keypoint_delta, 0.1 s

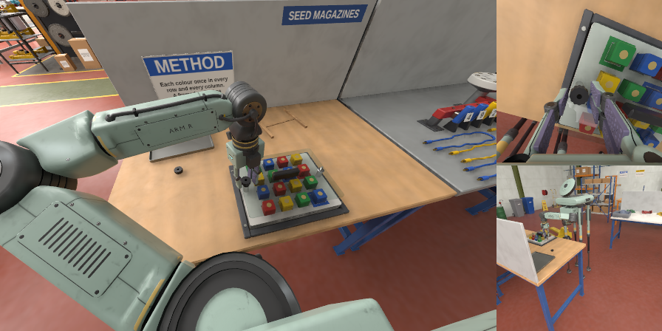R -7 407 315, 0 100 0, 84 0 54, 38. Base. Camera 498, 0 74 68, 100 0 0

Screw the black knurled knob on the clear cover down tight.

R500500501520501480479501519 B500500500
